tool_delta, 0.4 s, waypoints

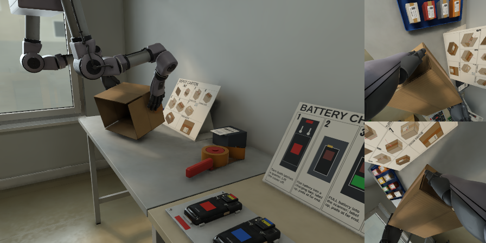R -167 182 1282, -72 18 67, 26 96 3, 29, tips 56 104 74, 30 142 98, 5 154 101, -20 144 98, -44 122 85. L -329 183 1420, 77 17 -61, 1 -96 -27, 29, tips 56 -104 74, 30 -142 98, 5 -154 101, -20 -144 99, -44 -122 85. Base. Camera 434, 0 26 96, 100 -1 0

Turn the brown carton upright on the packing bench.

R524556517504493531485t501501500i500499502m500490510r500496504l500500500 L521445515496496468485i500502501m500512511r500503502l500500500 B500500500
